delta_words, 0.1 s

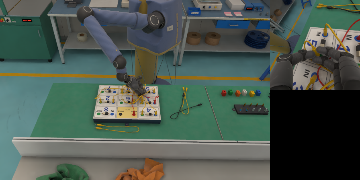R 78 1129 1211, 57 76 32, 22 24 -95, 0, tips 0 -11 160, 15 13 162, -15 2 157. Base. Camera 1194, 1 68 73, 100 -2 0

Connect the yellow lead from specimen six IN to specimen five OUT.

R left 2 near 3 tipaway 0t500509494i500489495m500498500 B500500500
